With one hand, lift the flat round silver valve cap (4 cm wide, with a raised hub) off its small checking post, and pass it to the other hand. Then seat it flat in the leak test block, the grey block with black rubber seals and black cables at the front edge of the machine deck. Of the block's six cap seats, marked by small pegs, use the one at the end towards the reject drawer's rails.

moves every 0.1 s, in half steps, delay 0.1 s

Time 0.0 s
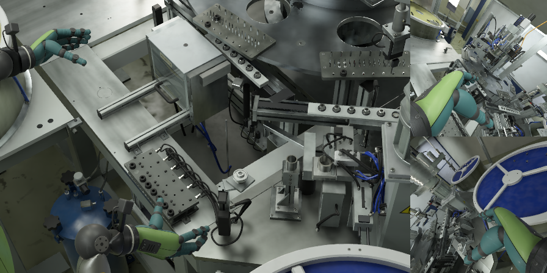C549 R474805460537538585582530451096t515488623i521606624m504606625r487607622l472604602e427837369 L412783575595530501504493400096t515512623i521394624m504394625r487393622l472396602e323803612

hold
R503508507 L511508498505502503500
R506520516499498497500 L529520496511508505500
R514534526498498496500 L547530495519512508500
R517544536496498495500 L554538495525516510500
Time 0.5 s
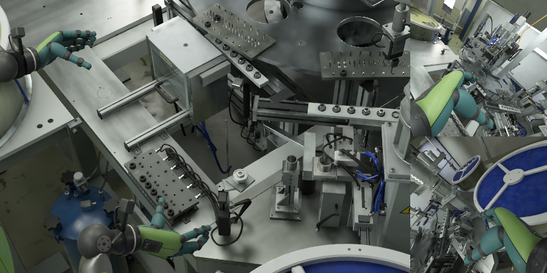C549 R476809463537538585583528451096t515488623i521606624m504606625r487607622l472604602e428839370 L417787574594533499499501400096t515512623i521394624m504394625r487393622l472396602e325804612

R520550542497496493500 L553540492529520510500
R520554545496496492500 L549540492529520510500
R520556545496496492500 L542538492529520507500
R522556546497496493500 L536534493528520505500e494516506
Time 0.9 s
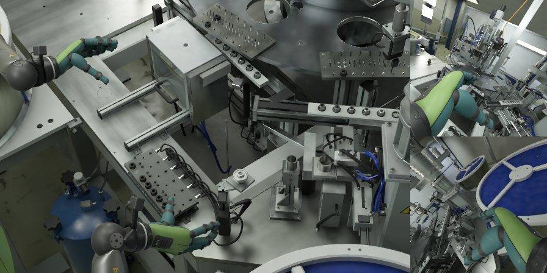C549 R480820473537539585586522453096t515488623i521606624m504606625r487607622l472604602e430844374 L428796572591541494483523404096t515512623i521394624m504394625r487393622l472396602e328808613

R522554546497496493500 L529532496528520505500
R521552548496496492500 L523530494528520505500
R523554549494496494500e514524529 L522530493530522506500
R523554549497496493500e513522531 L521528495530520506500
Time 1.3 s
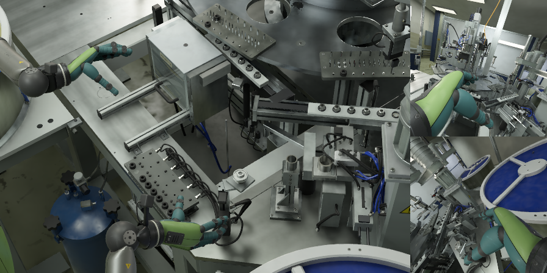C549 R485832484536540585588516455096t515488623i521606624m504606625r487607622l472604602e433850380 L434803571588547489467542415096t515512623i521394624m504394625r487393622l472396602e326812615

R521552551497496493500 L516526494529520503500
R524550550497496493500 L514524493529520503500
R523550552496496492500 L513522495529520503500
R523550552496496492500 L512520493529520503500
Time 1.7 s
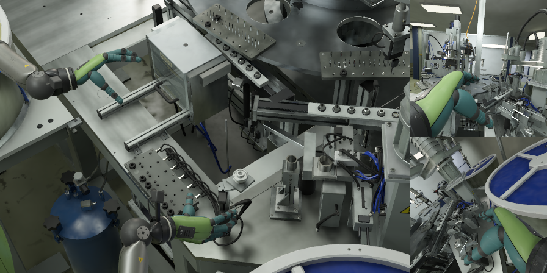C549 R490843495535540585590510458096t515488623i521606624m504606625r487607622l472604602e436857388 L437809569585552488454558433096t515512623i521394624m504394625r487393622l472396602e323816616

R522548553497496493500 L509522494529518503500
R523546552497498493500e511522541 L507520493531518501500
R524546554496498492500e511518544 L506520492531518501500
R524544557496496492500 L506520492531518504500
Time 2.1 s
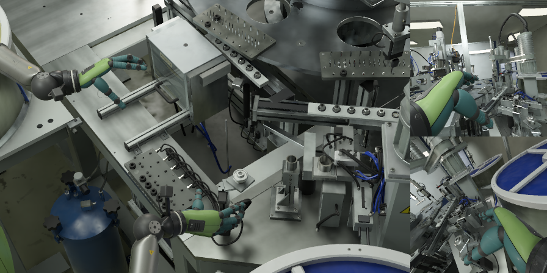C549 R495854507535541584592504460096t515488623i521606624m504606625r487607622l472604602e438862397 L439813568582556489445571455096t515512623i521394624m504394625r487393622l472396602e321819617

R524540554498496496500 L506518492531518504500
R523536552498498496500 L506518492529520503500
R520528545 L503518492528520505500e488498499
R516522537 L503516492530518506500e489492498
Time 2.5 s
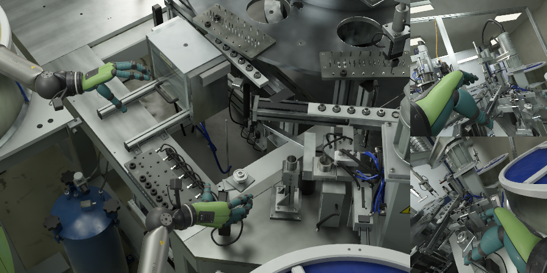C549 R500862518535541584593500462096t515488623i521606624m504606625r487607622l472604602e440866408 L440818566578561491438576481096t515512623i521394624m504394625r487393622l472396602e318819617

R511514527 L501514491529516503500
R507510519 L501514491527516503500
R503506509 L502512494523514506500
L502508494518512505500
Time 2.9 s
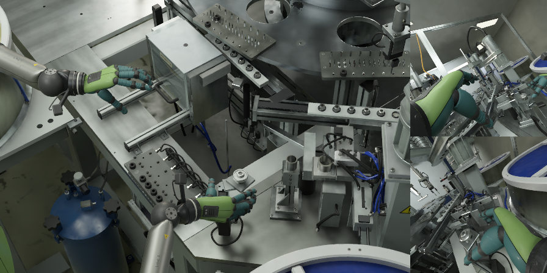C549 R502864523535541584592500462096t515488623i521606624m504606625r487607622l472604602e440867412 L440821564576565495435576504096t515512623i521394624m504394625r487393622l472396602e318818616

L501506496511508502500
hold
hold
R501500503
R507506514
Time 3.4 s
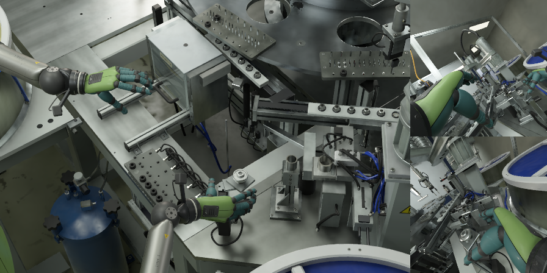C549 R502864523535541584592500462096t515488623i521606624m504606625r487607622l472604602e440868412 L440821564575566495434575510096t515512623i521394624m504394625r487393622l472396602e317818616

R513510528
R516516537
R516516540e503498538
R514514533
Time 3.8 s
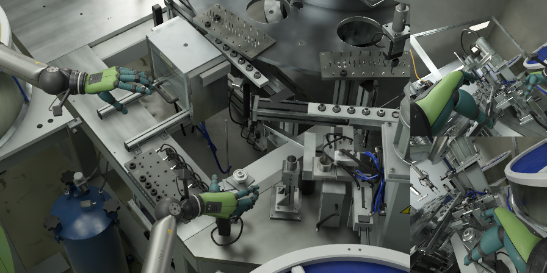C549 R505867529535541584593500462096t515488623i521606624m504606625r487607622l472604602e441868420 L440822564575566496434575510096t515512623i521394624m504394625r487393622l472396602e317818616

R510510524
R505508513
R503504507
R501502503
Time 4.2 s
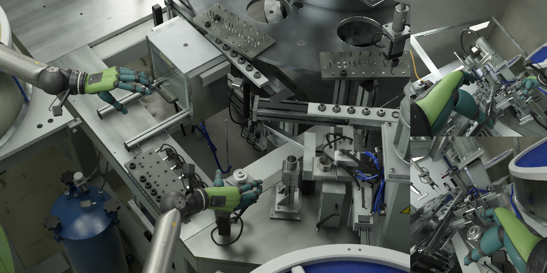C549 R507869534535541584592500462096t515488623i521606624m504606625r487607622l472604602e441868424 L440821564575566495434575510096t515512623i521394624m504394625r487393622l472396602e317818616

hold
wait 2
Rt501506501
Rt503516502i501495501
Rt504528503i501482504
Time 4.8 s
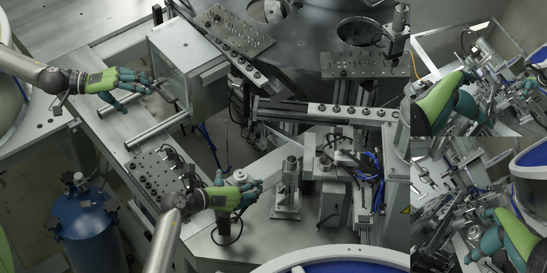C549 R507869534535541584592500462096t516494624i521605625m504606625r487607622l472604602e441868424 L440821564575566495434575510096t515512623i521394624m504394625r487393622l472396602e317818616

Rt504529501i501482504
Rt503523499i500482502
Ri499487501
Ri499491500
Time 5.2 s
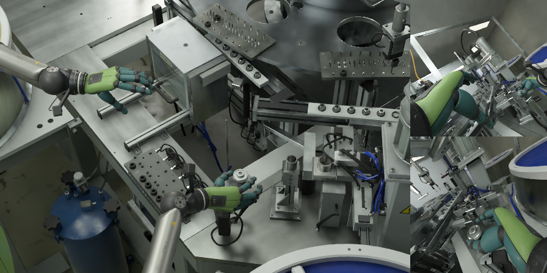C549 R507869534535541584592500462055t520524625i522582628m504606625r487607622l472604602e441868424 L440821564575566495434575510096t515512623i521394624m504394625r487393622l472396602e317818616

Ri499492499
Ri500495499
Rt500502500i500495499
Ri500493499
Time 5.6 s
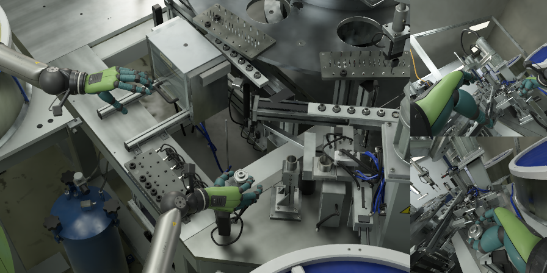C549 R507869534535541584592500462053t520523625i521577628m504606625r487607622l472604602e441868424 L440821564575566495434575510096t515512623i521394624m504394625r487393622l472396602e317818616

Ri500491498
Ri500490498
Ri500489498 Li499500500m500507500r500502500
Ri500487497 Li497500500m500533494r500520501l501508504
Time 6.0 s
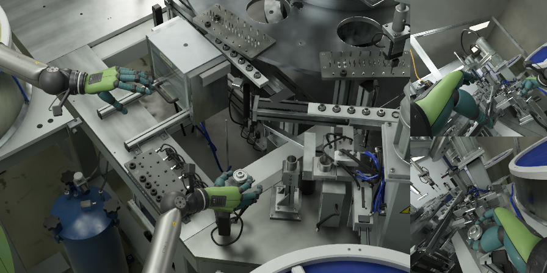C549 R507869534535541584592500462053t520521625i522573627m504606625r487607622l472604602e441868424 L440821564575566495434575510096t515512623i521394624m504395625r487393622l472396602e317818616

Li495500500m501556473r501552487l503537506
Li495500500m502552456r502563458l507561486
Lm502530460r502544447l506556457
Lm501509477r502516459l505528452
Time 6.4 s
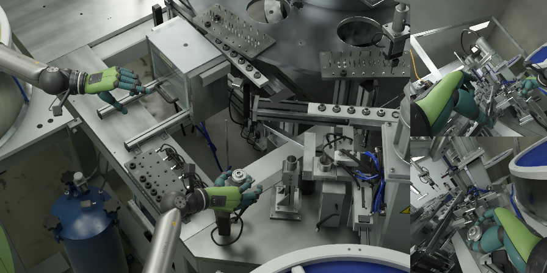C549 R507869534535541584592500462054t520519625i522570626m504606625r487607622l472604602e441868424 L440821564575566495434575510072t515512623i516395624m506455586r489459585l478457591e317818616

Lm501503491r501502485l501504471
Lm500500494r500500498l500499493
Lr500500498l500500498
Lr500500498l500500498
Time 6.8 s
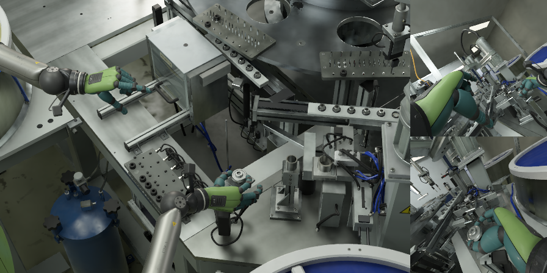C549 R507869534535541584592500462054t520519625i522570626m504606625r487607622l472604602e441868424 L440821564575566495434575510072t515512623i515395624m506456574r490460569l479461561e317818616

Lr500500498l500500498
Lr500500498
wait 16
R500490500 L499504497509504501500t500498501i500506502
R499478502 L502510494517510504500t500493502i500513502
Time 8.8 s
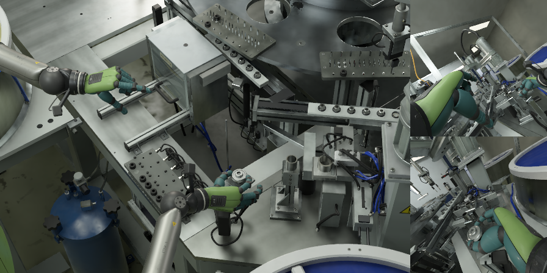C549 R507868534535541584592500462054t520519625i522570626m504606625r487607622l472604602e441868424 L440822564574567496434574512071t515512623i515395624m506456574r490460566l479461560e317817616

R493462503 L501514491524514507500t500488501i500516501
R485452504500498500500e510476499 L501514488529516507500t500487501i500512500
R466452508500492500500e509476494 L501514488528518509500t500490500i500509500e501464491
R443464513500488500500e504486491 L501514488528518509500i500505500
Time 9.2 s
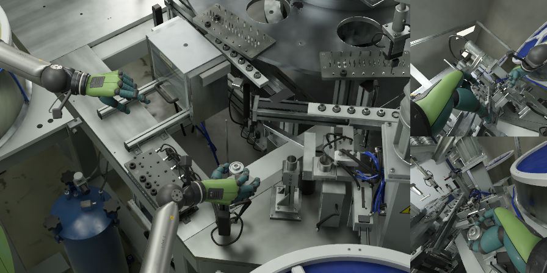C549 R503859535533541585593500464054t520519625i522570626m504606625r487607622l472604602e442864424 L440825562570571501433566534049t515499626i515412625m506456574r490460566l479461560e318812615

R430478518500484500500 L499514487529518510500i500504500
R426490520497480501500 L501516488528520512500t500499498e509460487
R424498519499480502500 L502516487527520513500t500497500e515468488
R424502519500480500500 L502516487527520513500t500492500i500511499m500500499r500499499l500500499e520478492
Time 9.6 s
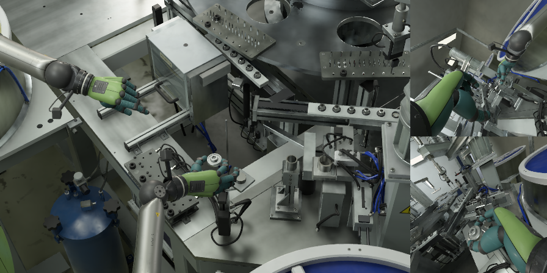C549 R486856539521542588597500477054t520519625i522570626m504606625r487607622l472604602e442864422 L440829559565576507434551556043t515495625i515416625m506456574r490460566l479461560e320804613

R424506519500482500500 L500516486526520515500t500499500i500501500m500501500r500499500e523484494
R424506519500482500500 L501516484525520517500t500498499e527484492
R424506519500480500500 L501516484525520517500t500499499i500494500m500500501
R423508521500478500500 L504516483525522517500t500498500l500500501
